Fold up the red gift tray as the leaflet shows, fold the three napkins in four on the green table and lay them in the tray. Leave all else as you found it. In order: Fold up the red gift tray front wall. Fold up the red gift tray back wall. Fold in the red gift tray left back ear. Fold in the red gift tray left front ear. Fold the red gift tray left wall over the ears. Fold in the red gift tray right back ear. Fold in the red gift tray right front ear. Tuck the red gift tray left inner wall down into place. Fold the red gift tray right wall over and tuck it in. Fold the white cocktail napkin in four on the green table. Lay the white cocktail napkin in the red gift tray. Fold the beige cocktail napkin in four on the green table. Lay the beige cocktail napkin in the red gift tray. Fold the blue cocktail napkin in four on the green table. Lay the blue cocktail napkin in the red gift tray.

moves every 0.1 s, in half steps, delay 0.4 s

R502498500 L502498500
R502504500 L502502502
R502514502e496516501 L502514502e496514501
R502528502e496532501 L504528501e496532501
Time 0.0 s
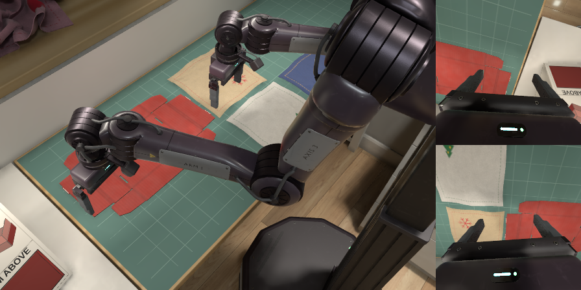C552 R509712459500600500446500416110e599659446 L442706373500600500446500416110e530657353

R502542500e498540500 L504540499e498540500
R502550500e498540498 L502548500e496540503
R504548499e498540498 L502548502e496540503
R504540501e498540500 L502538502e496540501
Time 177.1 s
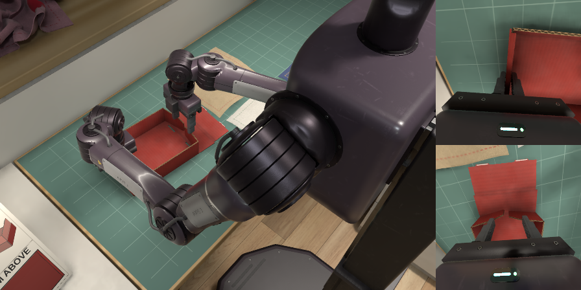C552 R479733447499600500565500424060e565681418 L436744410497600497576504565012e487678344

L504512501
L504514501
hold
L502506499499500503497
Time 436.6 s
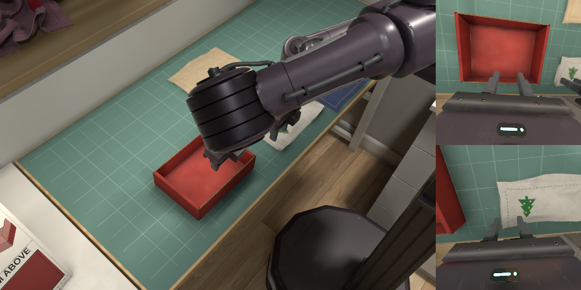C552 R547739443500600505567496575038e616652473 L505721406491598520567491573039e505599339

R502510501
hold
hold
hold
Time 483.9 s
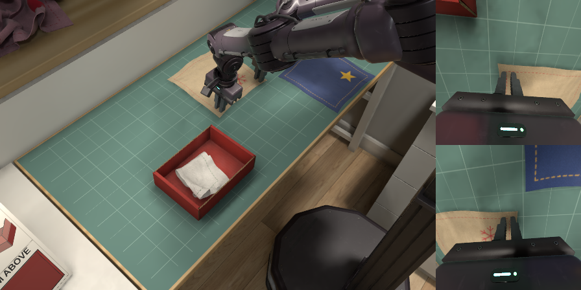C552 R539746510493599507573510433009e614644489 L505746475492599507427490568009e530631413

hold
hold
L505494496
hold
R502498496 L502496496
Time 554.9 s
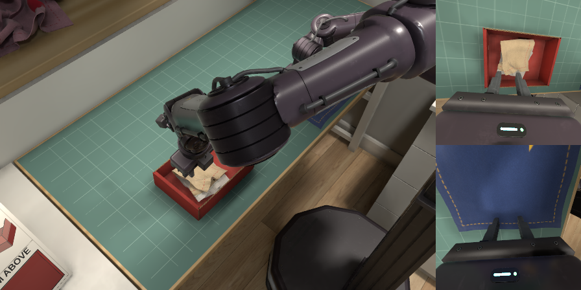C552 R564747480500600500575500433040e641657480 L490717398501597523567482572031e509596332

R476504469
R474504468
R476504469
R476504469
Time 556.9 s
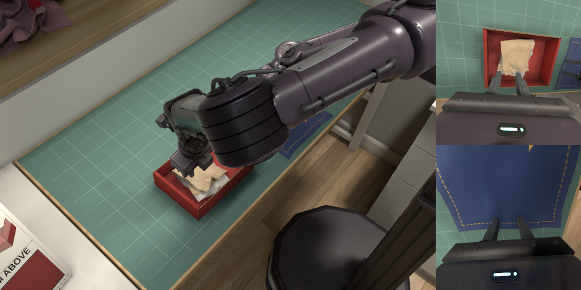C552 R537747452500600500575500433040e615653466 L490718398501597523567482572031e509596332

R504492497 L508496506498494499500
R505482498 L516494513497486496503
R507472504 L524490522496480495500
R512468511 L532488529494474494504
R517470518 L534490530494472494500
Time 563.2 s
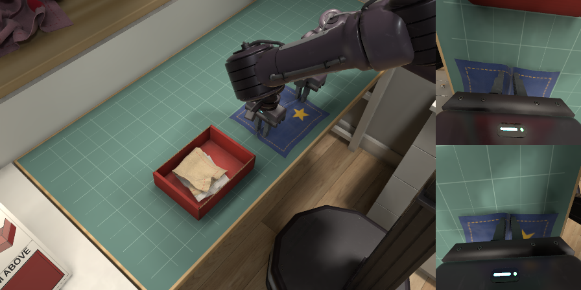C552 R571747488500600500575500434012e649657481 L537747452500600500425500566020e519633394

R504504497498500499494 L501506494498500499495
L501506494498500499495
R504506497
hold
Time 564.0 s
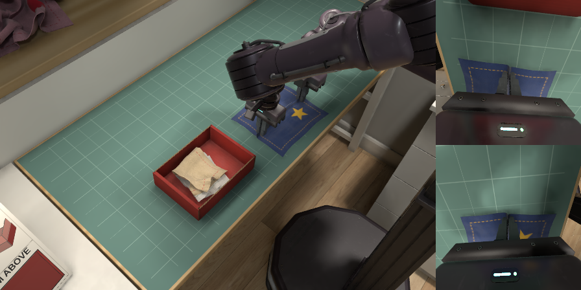C552 R571747488500600499575500434003e649657481 L537747452500600500425500566003e519633394

L503506495
hold
R504504497
L503508495
hold
R504506497 L503506495501500498500
R504506497500500500495
hold
L503508495
R504504497
hold
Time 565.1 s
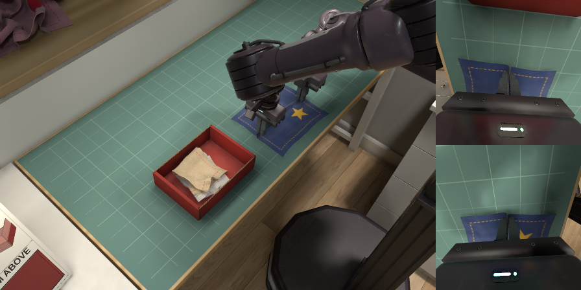C552 R571747488500600499575500434003e649657481 L537747452500600500425500566003e519633394

R504506497 L503506495
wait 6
L503508495
hold
L503506495
hold
hold
hold
hold
L503508495
R504504497
L503506495
R504506497
hold
hold
hold
L503508495
hold
hold
L503506495
hold
hold
hold
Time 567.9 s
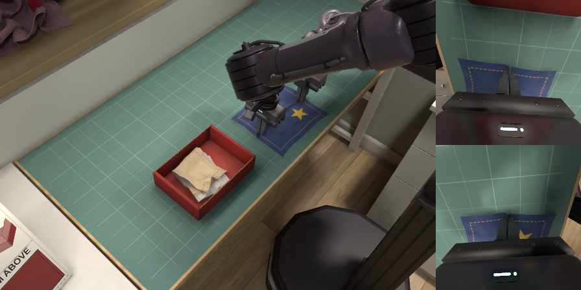C552 R571747488500600500575500434002e649657481 L537747452500600500425500566003e519633394

hold
hold
L503508495
hold
hold
L503506495
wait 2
R504504497
R504502497500502500500 L502504492
R504498497 L502498492
R504490497 L501492494
R503480499 L499482497
R500472500 L499472497
R497462501 L499464497
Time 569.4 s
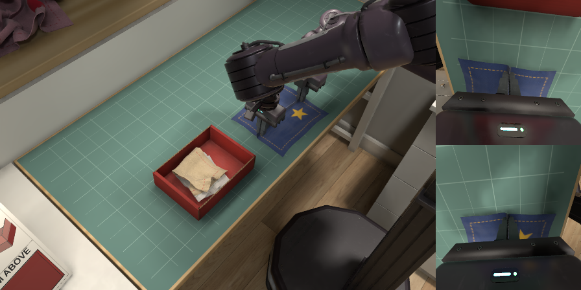C552 R572747488500600500575500434002e649657481 L537747451500600500425500566003e518633393

R498454504 L498456499
R496452503501500498500 L497452501
R495450504 L496450503
R492448507e471510466 L494448503
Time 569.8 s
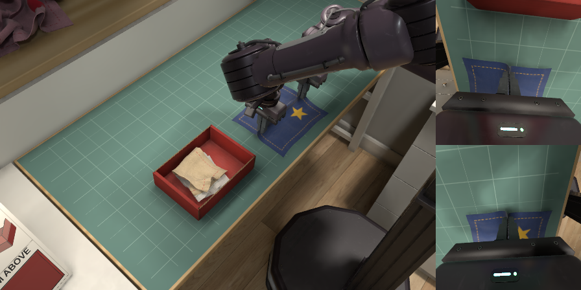C552 R571740488500600499575500434002e650657479 L537741451501600500425500566003e516631391

R488446509e460514444 L492446507
R486448513e446512428 L488446509
R483452516e443506429 L484450512
R482464517e453498457 L481462515
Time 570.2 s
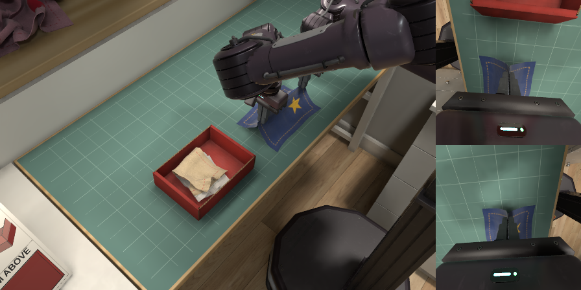C552 R570730489500600500575500434002e648658476 L536731452500600500425500566003e513628390

R480476521e466496491 L479476518
R474484527e475496514 L476484523
R473488529e480494525 L472490526
R476492523e483494527 L476494523
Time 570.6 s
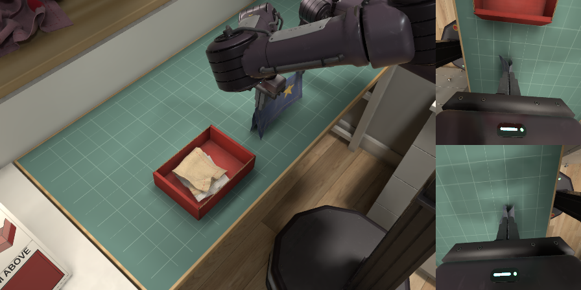C552 R566720492500600499575499434002e638661460 L533720455500600500425500566003e510623390

R482496517 L483496516
R494498508 L490498506
L497498501
hold
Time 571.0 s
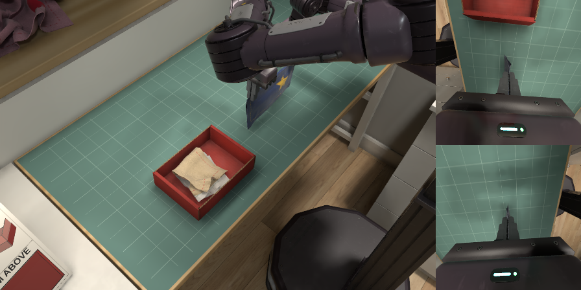C552 R560717498501600499575499434002e631660460 L527717460501600500425501566003e510620393

R503498499
hold
hold
hold
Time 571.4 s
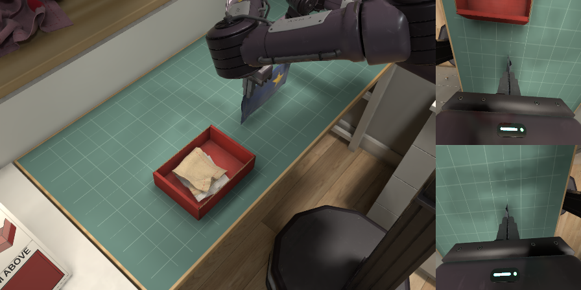C552 R558717500500600500575500434002e630659463 L525717462501600500425501566003e510620395

hold
hold
hold
hold
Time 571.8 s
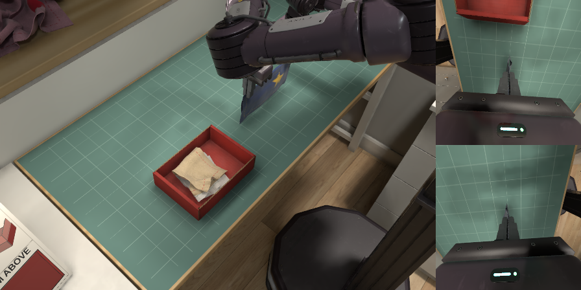C552 R558717500500600500575500434002e630659463 L525717462501600500425500566003e510620395

R505504498504500505500 L505504496502500505500
R507510495507500508500 L508508493505500507500
R515514490510500510500 L513514489509502512500
R518516487513502514500 L517518484512502516500
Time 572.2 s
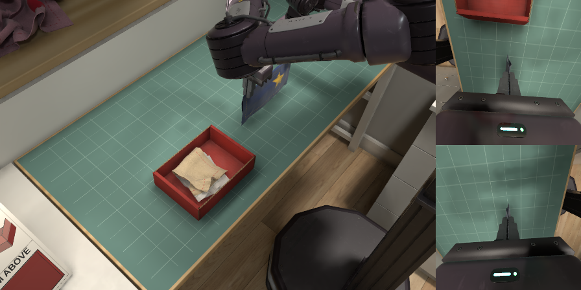C552 R558717500500600500575500434002e630659463 L525717462501600500425500566003e510620395

R520518484512500516500 L521520482513500514500
R521520482512500516500 L519518481513498514500
R522520480511500513500 L522518480511500513500
R526520477511500513500 L523520478511500513500e500508484
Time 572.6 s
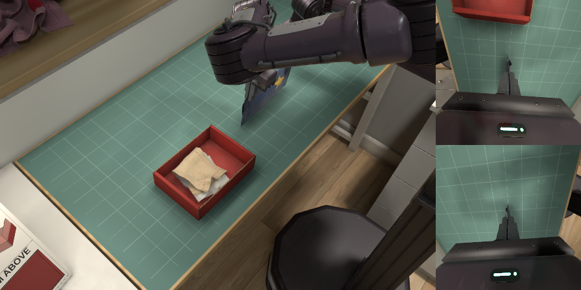C552 R560720498493599508574511434002e643660470 L527720460492599507426490567003e510622391

R527520476510500515500 L526520477511500513500
R528520474510500515500 L527518476511500513500
R525520475513500514500 L527520476511500513500
R524520477513498514500 L526522477513500514500
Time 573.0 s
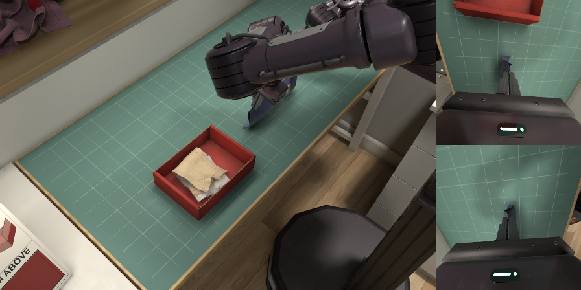C552 R564724494484598515573522435002e656657478 L531724456483598515427478565003e509624386

R524522477512498516500 L523522478513500514500
R525524479512500516500 L523522478513500514500
R525524479512502516500 L525524479513500514500
R522524480513502514500 L522524480513500514500
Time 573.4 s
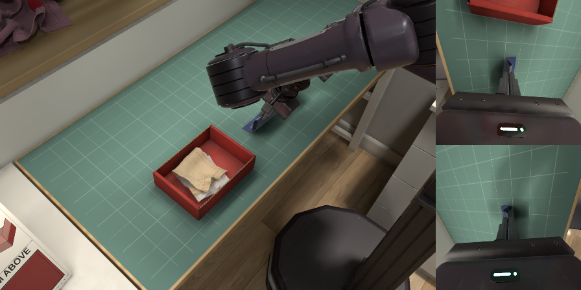C552 R571729489473593525570537438002e668648493 L538729451472593524431463562003e510627382

R521524482513500514500 L519522481513500514500
R521520482511500513500 L521520482511500513500
R521520482510500510500 L521520482509500512500
R519520481510500510500 L519520481509500509500
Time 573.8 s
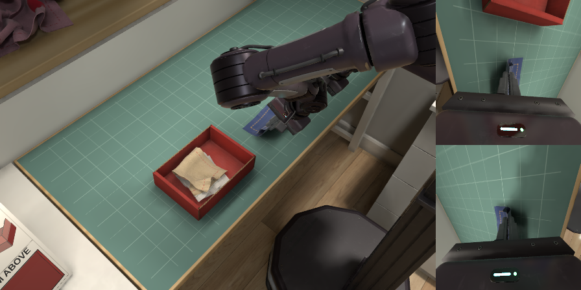C552 R576735484463587533564550442002e668644498 L543735446463587533435450558003e512628385

R518518483509502509500 L518518483509500509500
R518516483509502509500 L517518482509500509500
R514512487507500508500 L515514485506500506500
R510508490504500505500 L510508490503500504500
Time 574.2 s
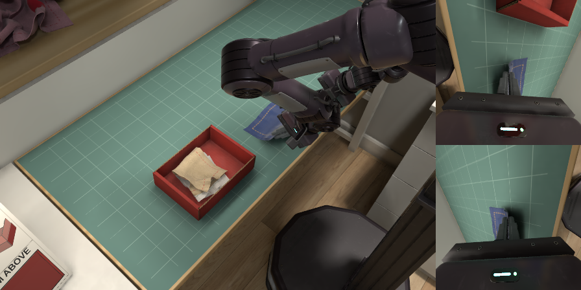C552 R580740480455580540560560447002e666646496 L547739443455580539440440554003e516630394

R506504494 L506504494
hold
hold
hold
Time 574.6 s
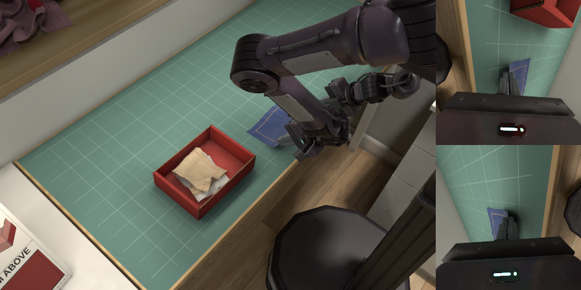C552 R583742478451576543556565450002e665649493 L550742440452576543443435551003e520632398

hold
L501500498
hold
L502500496
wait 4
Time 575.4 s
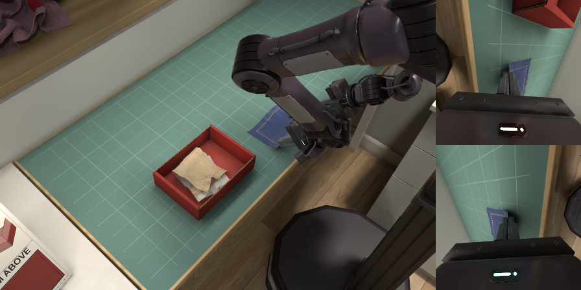C552 R583743478451576544556565449002e665649492 L550743440451576543443435551003e521633399

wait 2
R504498497500500500510 L499498497502500501510
R504496497500500500518 L501496498502500501518
R504494497 L502494496
L502494496
R500496496
L501496498
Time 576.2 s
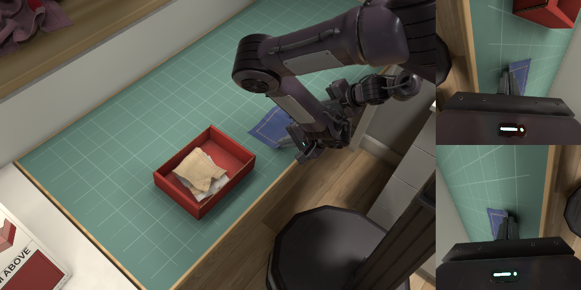C552 R583742477451576543556565449002e665649492 L550743439451576544444435550003e521633399

R502498496
R504498497 L504498497
R511496492 L509498491e500504491
R518496487 L515498485e501512480
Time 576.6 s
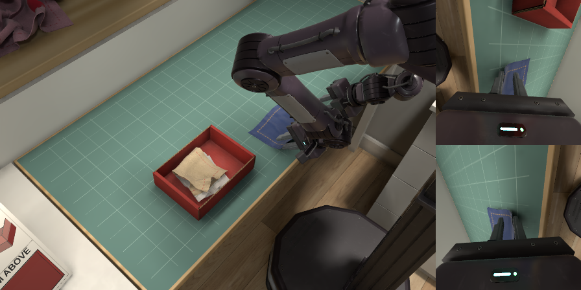C552 R584742477451576544556565449020e665649492 L550742439451576543444435550021e521632399

R524494481500500500500 L519496476498500499500e502520467
R527490476498500499500 L521492473e503522461
R519488481497498496500 L516488475499500497500e499514468
R509486487498498495500 L510484478496504498500e491502475
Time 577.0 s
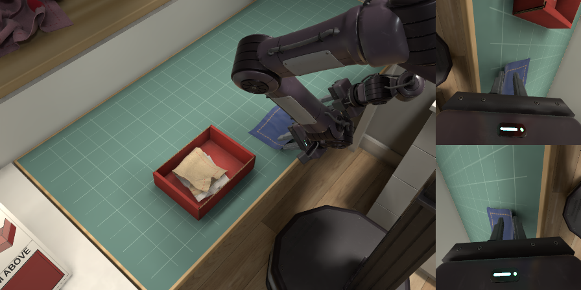C552 R585741476451576543556565449020e665649492 L551742438451576543444435550021e521633399

R501478489498492490500 L505476482490510497500
R497470489499484486503 L502468483487516495504
R495466488499478481500 L501462485483524493500
R494466486501474478505 L502460483480528494505
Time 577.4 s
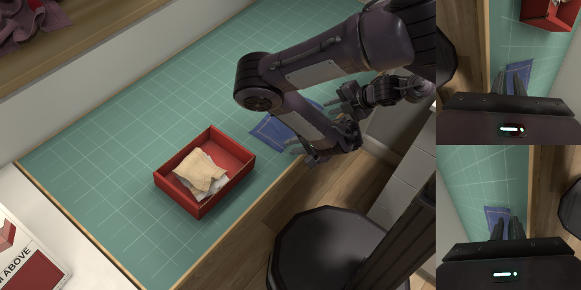C552 R590739472452577542558564449020e668648492 L555740433453577542443437552021e521637391

R495470484501472478500 L499466481481528497500
R493476483500472479505 L493472483485526499500
R493486483501474482500 L489474483487524502500
R491492486501474485500 L485476485487524502500
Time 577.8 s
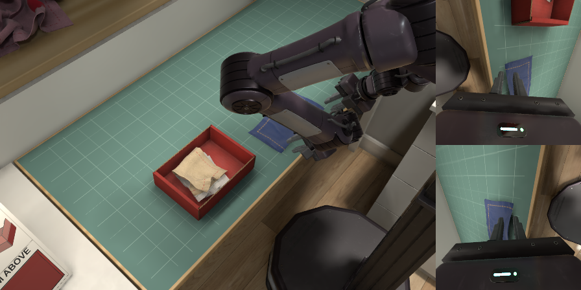C552 R589733470457583535572555457020e669645497 L556732429462584539449446567024e514631384

R490494485500474484500 L481478485487524502500e483472455
R489496487500476487503 L479480484489524503500e486474445
R487496486500476487500 L475480484489526503500e492476439
R484496487500474487500 L472480485487526502503e493474437
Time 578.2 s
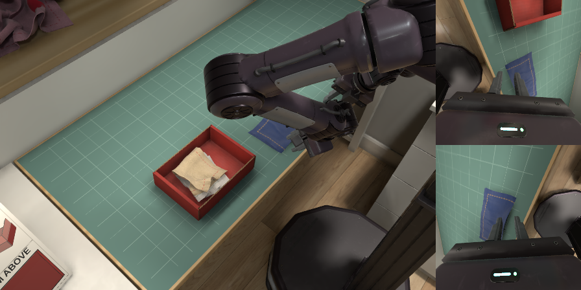C552 R587729466464589527587543474026e669641501 L554726426469588535464455582026e508624375

R483496489500474487500 L469482486489526503500e497476442
R482498488500474487503 L466484487489526503500e499476447
R479498489499474488500 L465484486489526503500
R479498489501474489500 L463486485489526503504
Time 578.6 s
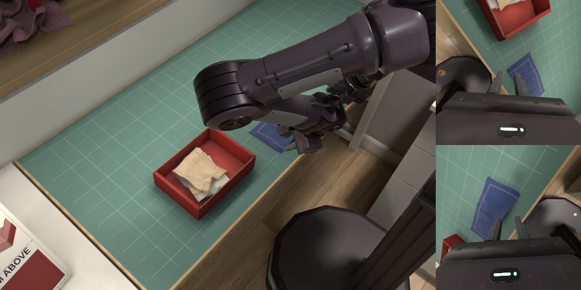C552 R583728464470593521595532495029e669642499 L547721422475591532484464592026e505617360

R477498488502472488500 L465490486489526503500e500476470
R474498489500472487500 L465492486492526502500e505480466
R477498488499474488500 L464494483492526502500e503478470
R475498487498474490503 L464496483491526504500e500478484
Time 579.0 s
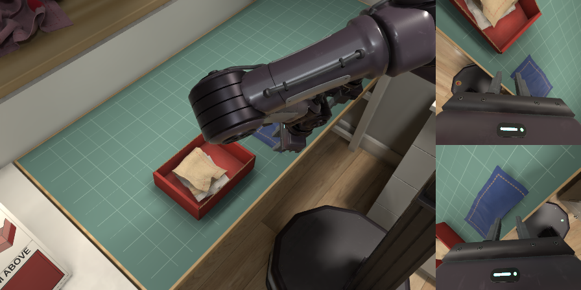C552 R579727462475595516596524512032e668646495 L540718420479593530502470595030e504612352

R474498486498472490500 L462500482491526504503
R472500485499472488504 L459502483492526502504
R468502483501474489500 L459502483492526502500
R463506480500474491504 L457504479492528502503
